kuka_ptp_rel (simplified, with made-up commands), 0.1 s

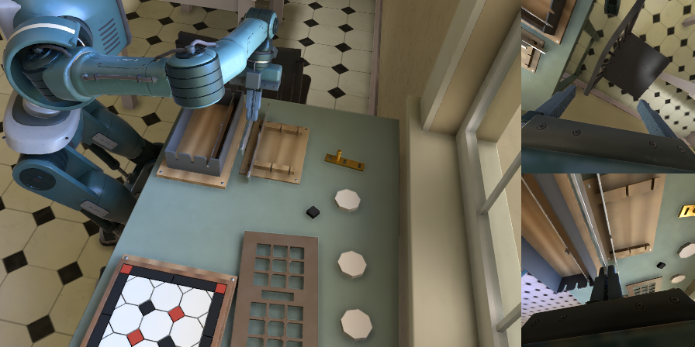R joints 108 31 -110 100 -79 98 -7, 437 -186 926, -10 -34 -94, 95 -31 1, 3. L joints 117 34 -102 79 -69 98 -136, 515 195 1063, 0 0 -100, 0 100 0, 110. Torso joints 328. Base. Camera 318 -991 1658, 12 64 -76, 99 -13 4

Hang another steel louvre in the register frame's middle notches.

R: PTP_REL {A1 1.18, A2 -0.28, A3 -0.40, A4 4.27, A5 1.37, A6 -0.77, A7 4.06}
R: GRIP(0.0)
L: PTP_REL {A1 0.09, A2 0.01, A3 0.03, A4 -0.01, A5 0.04, A6 0.08, A7 0.00}
